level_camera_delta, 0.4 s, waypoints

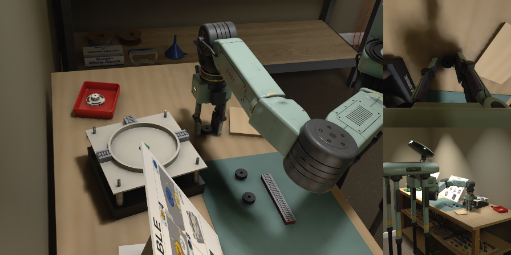R 90 682 849, 0 100 0, 94 0 35, 38. Base. Camera 703, 5 63 78, 100 -7 0

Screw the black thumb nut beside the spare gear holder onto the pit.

R500500500500500500462 B500500500
